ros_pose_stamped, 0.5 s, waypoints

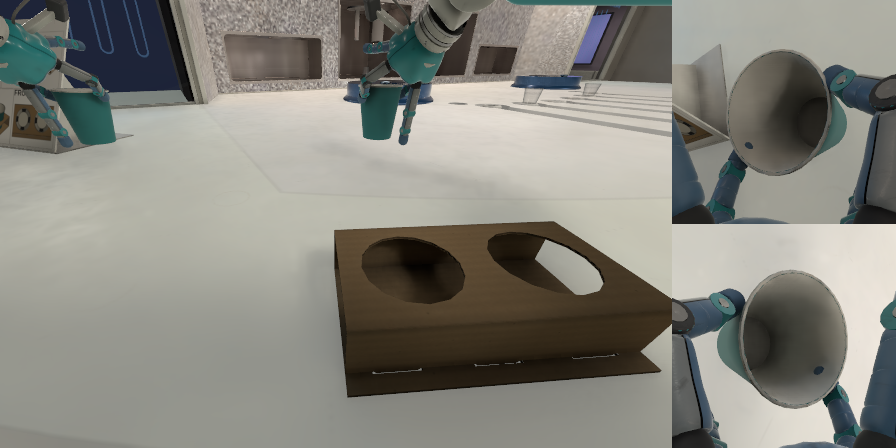R 690 -83 1077, 66 37 -65, 49 -87 1, 67, tips 0 -41 122, 90 0 114, 0 40 122, -93 0 112. L 678 457 1079, 77 5 -64, 6 -100 -1, 68, tips 0 40 123, 91 0 113, 0 -41 123, -92 0 112. Base. Head 0 31. Camera 166 0 1126, 85 0 -52, 0 -100 0
right_pose: {position: {x: 0.6896, y: -0.0828, z: 1.0772}, orientation: {x: -0.878, y: -0.233, z: -0.405, w: 0.102}}
right_gripper: {position: 0.0674}
right_thumb: {thumb_x: 0.0000, thumb_y: -0.0411, thumb_z: 0.1223}
right_index: {index_x: 0.0902, index_y: 0.0000, index_z: 0.1137}
right_middle: {middle_x: 0.0000, middle_y: 0.0397, middle_z: 0.1221}
right_ring: {ring_x: -0.0929, ring_y: 0.0000, ring_z: 0.1116}
left_pose: {position: {x: 0.6780, y: 0.4575, z: 1.0789}, orientation: {x: -0.905, y: -0.023, z: -0.425, w: 0.016}}
left_gripper: {position: 0.0684}
left_thumb: {thumb_x: 0.0000, thumb_y: 0.0404, thumb_z: 0.1234}
left_index: {index_x: 0.0907, index_y: 0.0000, index_z: 0.1128}
left_middle: {middle_x: 0.0000, middle_y: -0.0414, middle_z: 0.1235}
left_ring: {ring_x: -0.0923, ring_y: 0.0000, ring_z: 0.1121}
base: {forward: 0.0000, left: 0.0000, turn_left: 0.000}
head: {pan: 0.001, tilt: 0.549}

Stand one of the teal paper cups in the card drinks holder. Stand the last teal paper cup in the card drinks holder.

right_pose: {position: {x: 0.5871, y: -0.1177, z: 1.0996}, orientation: {x: -0.829, y: -0.371, z: -0.383, w: 0.168}}
right_gripper: {position: 0.0528}
right_thumb: {thumb_x: 0.0000, thumb_y: -0.0388, thumb_z: 0.1224}
right_index: {index_x: 0.0934, index_y: 0.0000, index_z: 0.1109}
right_middle: {middle_x: 0.0000, middle_y: 0.0374, middle_z: 0.1217}
right_ring: {ring_x: -0.0926, ring_y: 0.0000, ring_z: 0.1119}
left_pose: {position: {x: 0.6147, y: 0.3683, z: 1.1025}, orientation: {x: -0.899, y: 0.098, z: -0.424, w: -0.044}}
left_gripper: {position: 0.0665}
left_thumb: {thumb_x: 0.0000, thumb_y: 0.0386, thumb_z: 0.1234}
left_index: {index_x: 0.0946, index_y: 0.0000, index_z: 0.1099}
left_middle: {middle_x: 0.0000, middle_y: -0.0404, middle_z: 0.1235}
left_ring: {ring_x: -0.0928, ring_y: 0.0000, ring_z: 0.1111}
base: {forward: 0.0001, left: 0.0000, turn_left: -0.001}
head: {pan: -0.001, tilt: 0.547}
